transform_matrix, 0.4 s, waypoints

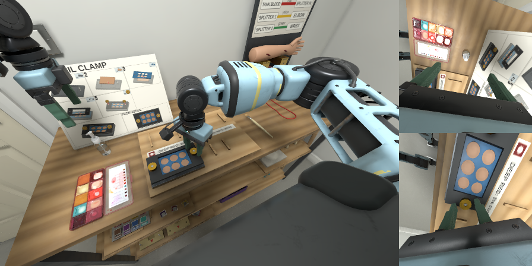R 458 -129 67, 0 0 -100, 86 51 0, 40. L 628 174 208, -1 1 -100, 100 4 -1, 110. Base. Head -24 46. Camera 192 -33 439, 63 -28 -72, -41 -91 0
right matrix: -0.506 0.862 0.003 0.458 0.862 0.506 0.004 -0.129 0.002 0.005 -1.000 0.067; gripper: 0.040
left matrix: -0.039 0.999 -0.009 0.628 0.999 0.039 0.008 0.174 0.009 -0.008 -1.000 0.208; gripper: 0.110
base: 0.000 0.000 0.000
head: -0.421 0.805

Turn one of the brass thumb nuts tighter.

right matrix: -0.512 0.859 0.001 0.458 0.859 0.512 -0.003 -0.130 -0.003 -0.001 -1.000 0.056; gripper: 0.014
left matrix: -0.038 0.999 -0.009 0.628 0.999 0.038 0.006 0.174 0.007 -0.009 -1.000 0.208
head: -0.419 0.804
